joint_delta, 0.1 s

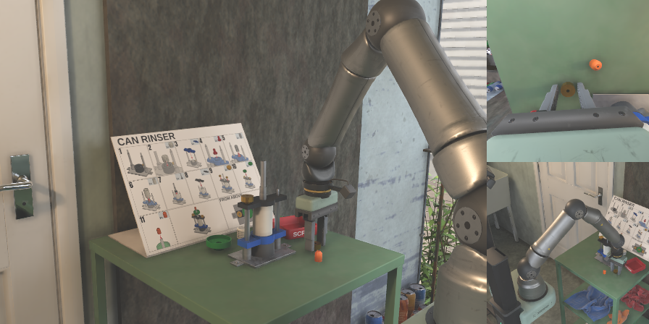R joints 24 38 2 105 -2 37 -26, 509 -195 17, 0 0 -100, -9 100 0, 37. Torso joints 532. Camera -201 701 450, 72 -67 -20, -68 -73 1

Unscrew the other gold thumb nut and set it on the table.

R481484477499524516571500
